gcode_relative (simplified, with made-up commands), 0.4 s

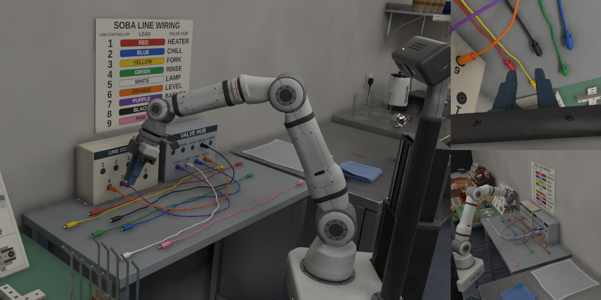R 670 -72 120, 35 20 -91, -51 86 -1, 23. Base. Camera 436 1271 681, -3 -95 -32, -100 0 9

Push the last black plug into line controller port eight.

G91 G1 X22.0 Y33.3 Z-60.9 A0.4 B0.2 C14.7 S22.5
